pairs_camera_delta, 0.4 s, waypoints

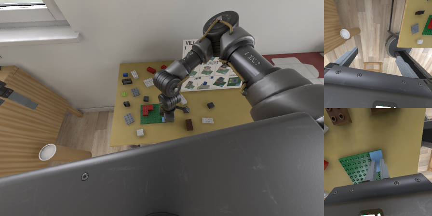R 31 59 645, 0 47 88, 8 88 -47, 12. L -467 -16 353, 0 46 89, 99 11 -6, 110. Camera 627, 0 -46 -89

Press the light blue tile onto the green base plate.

R: position x=+0 y=+5 z=+10 rotation rx=+0.7 ry=-0.1 rz=+0.0 | L: position x=+0 y=+0 z=+1
